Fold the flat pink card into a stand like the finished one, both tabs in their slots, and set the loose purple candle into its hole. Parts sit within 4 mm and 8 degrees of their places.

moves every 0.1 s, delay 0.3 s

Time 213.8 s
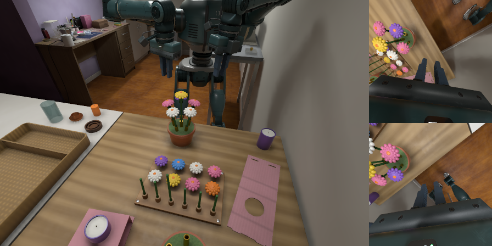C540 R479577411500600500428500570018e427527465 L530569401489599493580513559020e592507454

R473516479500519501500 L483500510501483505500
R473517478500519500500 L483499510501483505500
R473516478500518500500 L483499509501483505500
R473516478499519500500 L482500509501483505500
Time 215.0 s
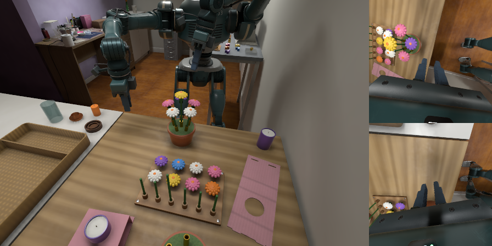C540 R445597386500600500501500600018e432538459 L509568413477596486516518597020e583498460

L499500500500499500500
hold
hold
B501499502
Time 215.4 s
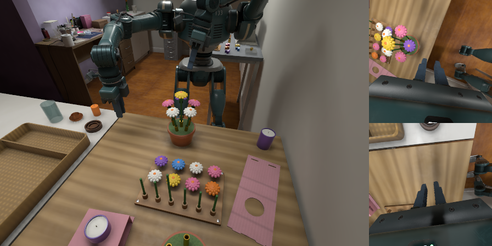C540 R441599383500600500510500599018e434540457 L507568414475596485508517598020e582497461

B503496508
B505491516
B508487525
B511483532
B514479540
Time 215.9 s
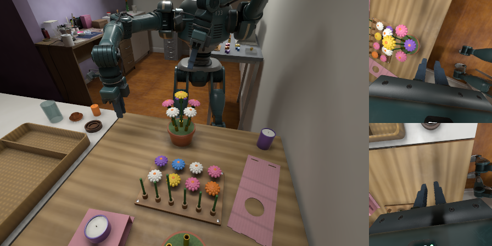C540 R443599380500600500508500600018e434540454 L508568413476596485505517598020e582497461

B516475547
B518472553
B520470558
B521468562
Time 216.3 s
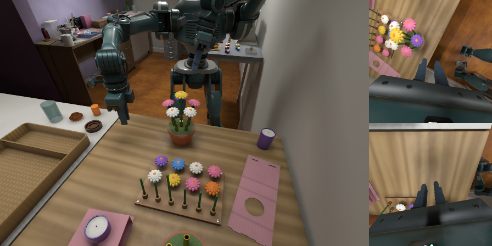C540 R451599368500600500498500600018e435540439 L512568407477596482496517598020e582497462

B523466567
B524465569
B525463571
B526462573
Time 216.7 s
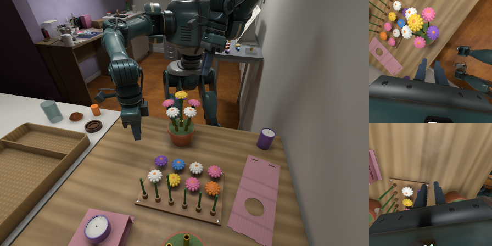C540 R469599349500600500480500598018e441540414 L522568397481596479479517596020e580497464

B526463572
B525464571
B524465568
B523466566
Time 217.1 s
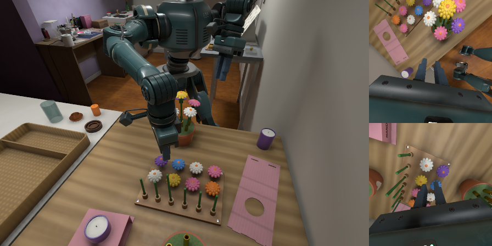C540 R497599327500600500458500591018e453540387 L538568387486596475457517588020e579497465

B522468562
B520471557
B518473552
B515476546
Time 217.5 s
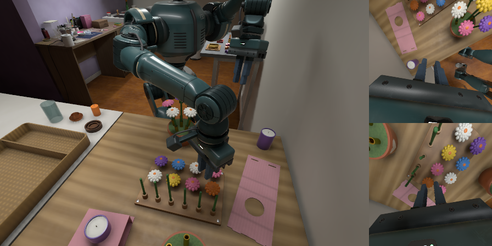C540 R524599315500600500441500581018e469540365 L552568382491596473440517578020e577497467

B513479539
B511483532
B508487525
B505492516
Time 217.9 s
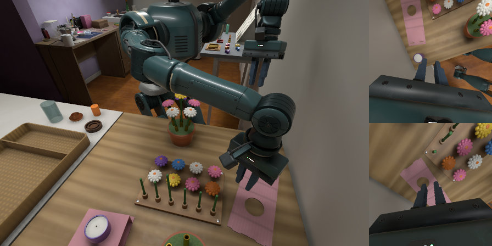C540 R545599310500600500430500571018e483540352 L563568380495596472430517569020e576497467

B502496508
hold
hold
hold
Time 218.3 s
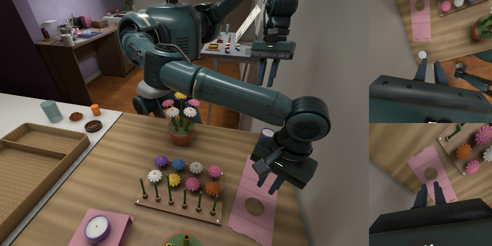C540 R553599309500600500426500568018e489540347 L567568379497596471426517565020e575497468

hold
R500517500500500500497 L500500500500481506500
R499532500500500500497 L500500500501463511500
R499538500 L500500500502455514500
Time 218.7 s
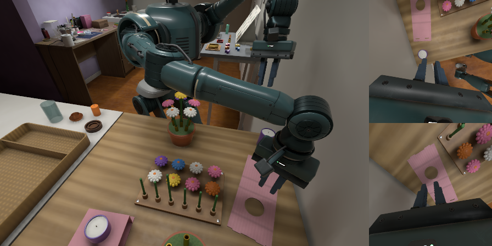C540 R553599309500600500426500568018e489540347 L567568380497596471426517565020e575497468

R500531500 L500501500501455514500e485489497
R500521501 L500500500501454514500
R500509500 L500500500501454513500e492495498
L500500500501453514500e500500500
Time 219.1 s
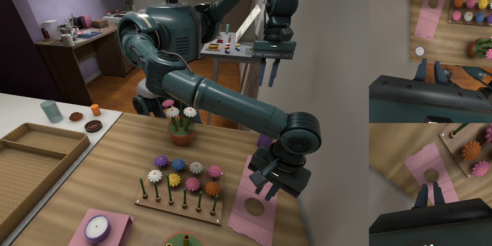C540 R553611309500600500426500568015e490547348 L567568379496596472402502520020e570493467

L500500500501458513500e501501501
L500500500501474508500
L500500500501490503500
L500500500500498500500
